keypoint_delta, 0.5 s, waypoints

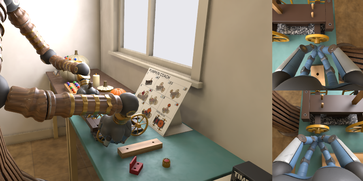R -101 496 899, -28 78 55, 88 44 -17, 5, tips 0 -13 177, 12 0 177, 0 12 177, -12 0 177. L -223 498 1136, 29 79 -55, -38 -43 -82, 7, tips 0 13 179, 13 0 179, 0 -13 179, -13 0 179. Base. Camera 546, 1 29 96, 100 -3 0

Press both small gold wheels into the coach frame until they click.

R499501501505503498495498500t500503502i497500502m500498502r503500502 L501500499502503505497497494t500494500i494500500m500506500r506500500 B500500500
